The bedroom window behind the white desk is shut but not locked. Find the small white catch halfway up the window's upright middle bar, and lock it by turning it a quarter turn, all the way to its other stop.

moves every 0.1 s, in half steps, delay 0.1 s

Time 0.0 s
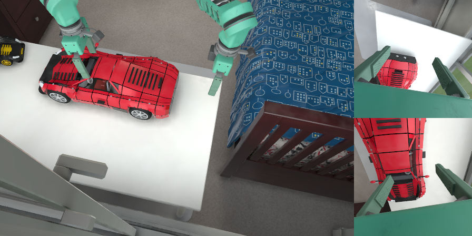C564 R429690393509599490496491401104e410663486 L534690379490599493480491402104e524665469

hold
B500500495
B500500482
B500501465
B500501450
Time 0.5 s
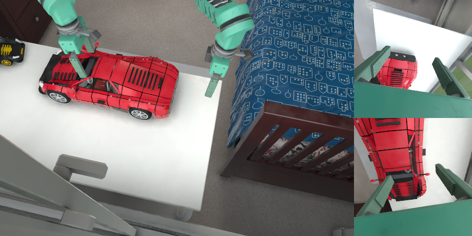C564 R427690394509599490494491401104e409663487 L532690377490599493478491403104e523665467

B499501439
B499501434
B500501435
B500501440
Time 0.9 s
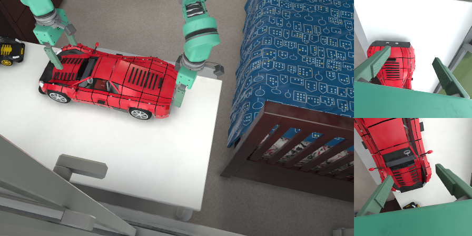C564 R406690403507599489475491404104e407663497 L506690366489599496459491409104e516664457

B500501451
B500500466
B500500483
hold
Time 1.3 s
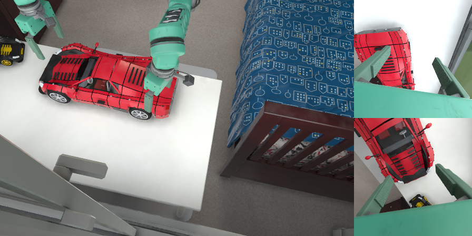C564 R394690411505599488463491408104e406663505 L488690362488599497448491415104e509664450

hold
hold
hold
L500490494497506495460
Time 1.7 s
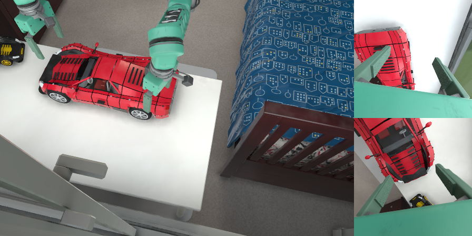C564 R393690411505599488462491408104e406663505 L487690362488599497448491415104e508665449

L502478485494512487460
L502466475490520480460
L502458468489524474500
L501454467488526472500
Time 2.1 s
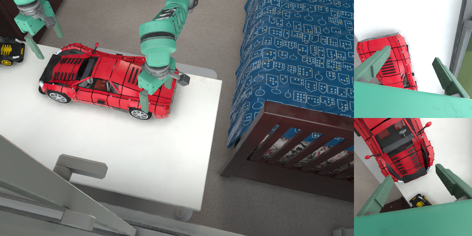C564 R393690411505599488462491408104e407663505 L487685358498600493438493422103e507663447

L501456467489528474460
L501454467487528474460
L503454466486526473460
L501452467486526473500e478498479
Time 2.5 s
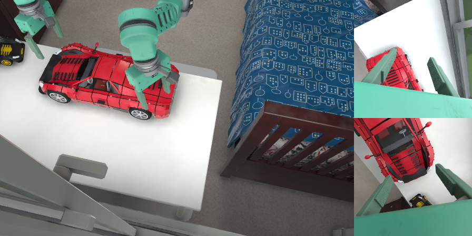C564 R393690411505599488462491408104e407663505 L488675351515597482423501436070e502661440

L501452467488526472500e479492485
L501452465488526472500e479494485
Re499500498 L499452465486528473500e481500484
L499450465487528474500
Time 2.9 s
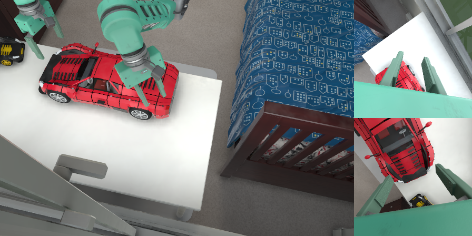C564 R393690411505599488462491408104e406663505 L488665343530590470413513452044e498660436

L499450465487528474500
L498450463486526473500
L497450464486526473500
L497450466488528472500
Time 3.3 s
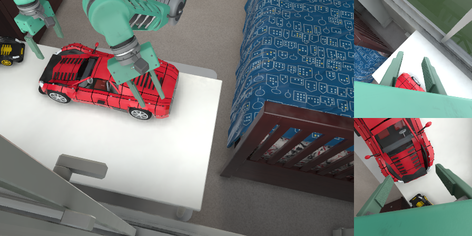C564 R393690411505599488462491408104e406663505 L488655336538582456409524466044e494662432

L497448466488528472500
L497450464486526473500
L495450464486526473500
L495450466489528474500
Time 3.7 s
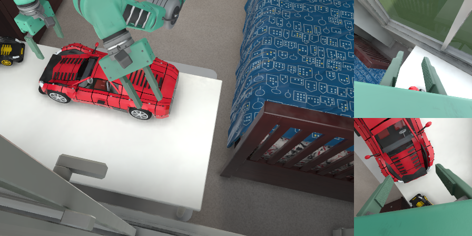C564 R393690411505599488462491408104e406663505 L487644329543569442410540481044e491664430

L495448464488528472500
L495448464486528473500
L491448465486528473500
L491448467487526474500
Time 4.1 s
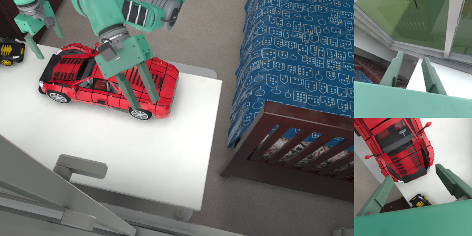C564 R393690411505599488462491408104e406663505 L486632320542552426419558496044e490664429

L491448465486526473500
L491450465486528473500
L491450467488528472500
L492448469487526474500
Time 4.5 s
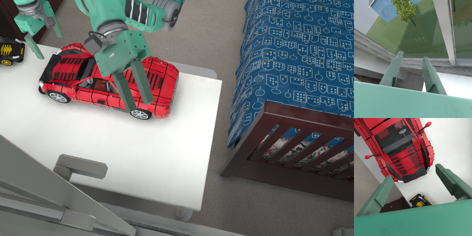C564 R393690411505599488462491408104e406663505 L483621313535537414432573505044e490665428

L489448468487526474500
L487450468486528473500
L487450468486528473500
L487450468488528472500
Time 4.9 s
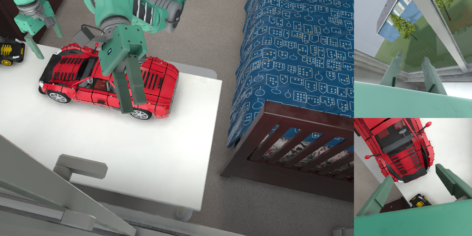C564 R393690411505599488462491408104e406663505 L482611307525525406447584508044e492664426

L488450470489528474500
L488452470487528474500
L486452471486526473500
L486452471486526473500
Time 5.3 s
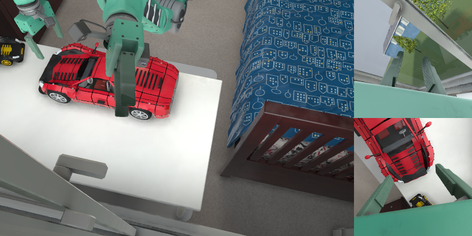C564 R393690411505599488462491408104e406663505 L479601300508513401467594509044e495662423

L486450471487528474500
L486452473489528474500
L487452474489526474500
L488462478490522478500
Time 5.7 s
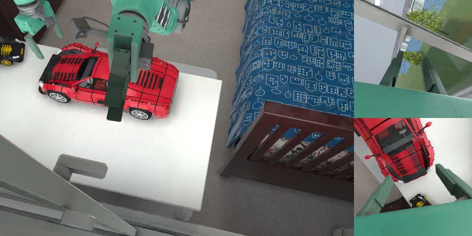C564 R393690411505599488462491408104e406663505 L475589293488503401490599504044e498658419

L492474484492516484500
L496486493495508491500
hold
hold
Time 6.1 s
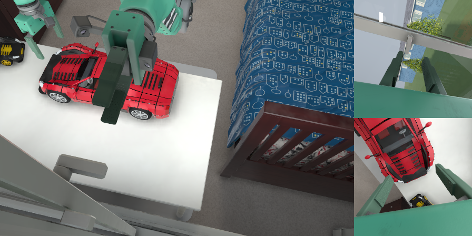C564 R393690411505599488462491408104e406663505 L474584291479500402500600500044e500654415

hold
L499496480
L499490457
L498484436
L495484425
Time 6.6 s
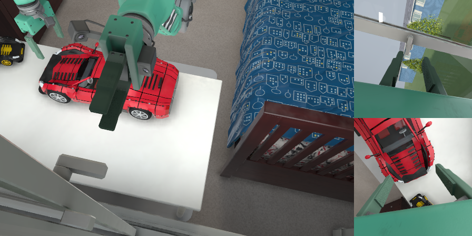C564 R393690412505599488462491408104e406663505 L474583286479500402500600500044e500651413

L491488428
L492492438501502502482
L493496456
L494500470
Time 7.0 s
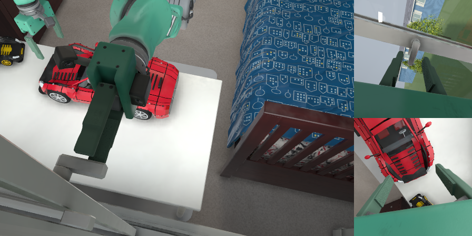C564 R393690411505599488462491408104e407663505 L472580271479500402500600501044e499640406

L496502485
hold
hold
L501500502500500500472
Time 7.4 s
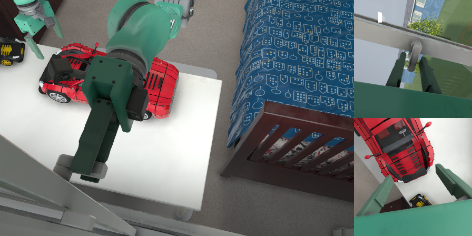C564 R393690411505599488462491408104e406663505 L471580267478500402499600501028e499636404

hold
hold
hold
hold
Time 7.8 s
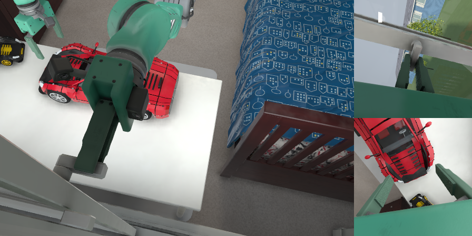C564 R393690411505599488462491408104e406663505 L471580267478500402499600500014e499637404

L500502500500500500500
L500502500501500502500
L499504498503500512500
L498508499506500523500
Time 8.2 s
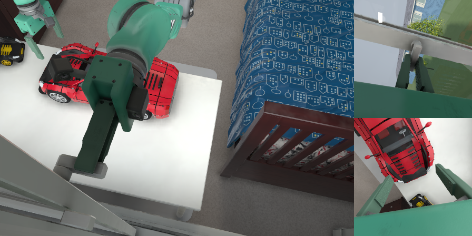C564 R393690411505599488462491408104e406663505 L471580267478500402500600500014e499637404

L498510499507500535500
L498512499509500541500
L496512499510500545500
L496512499510500545500
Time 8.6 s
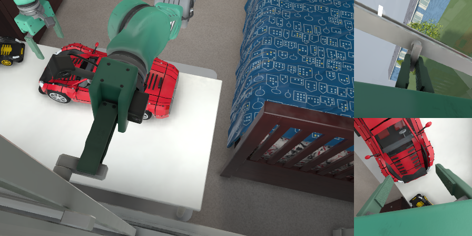C564 R393690411505599488462491408104e406663505 L471581267478500402484599503014e499638404

L496512499509500543500
L494512500509500543500
L494512500509500543500
L492510500509500543500
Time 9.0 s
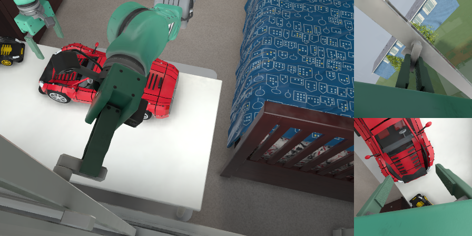C564 R393690411505599488462491408104e406663505 L471584268478500402453588510013e499639405

L492510500509500543500
L492510500510500545500
L490510501510500545500
L490508501509500543500
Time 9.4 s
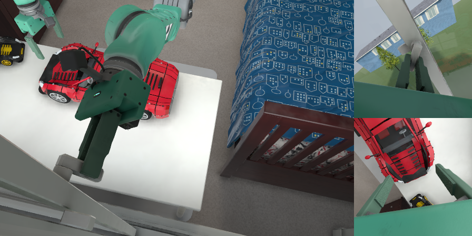C564 R394690411505599488462491408104e406663505 L469585268478500402430570515013e498640406

L490508501509500543500
L490508501509500543500
L488506501510500545500
L488506501510500545500
